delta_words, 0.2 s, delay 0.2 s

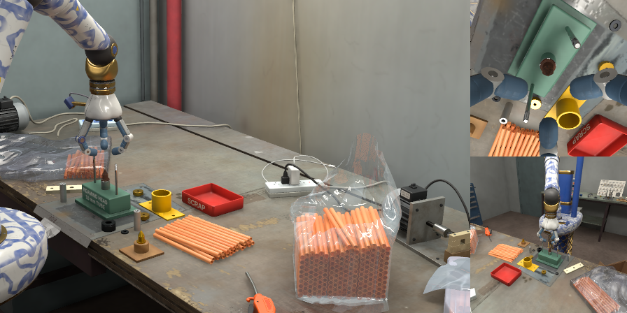R -298 576 1722, 0 100 0, 76 0 64, 41, tips 0 -28 133, 25 14 132, -24 14 132. Base. Camera 718, 1 32 95, 100 -2 0

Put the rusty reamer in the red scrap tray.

R down 15 tipaway 0 close 7t500505500i496498500m504498500 B500500500
